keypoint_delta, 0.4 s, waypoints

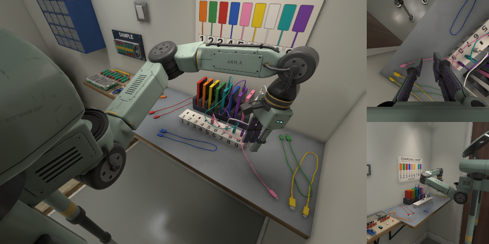R 198 400 348, -17 99 -2, -10 0 99, 26. Base. Camera 534, -3 66 75, 100 4 0

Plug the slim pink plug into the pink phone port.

R525531433483503500568504527 B500500500
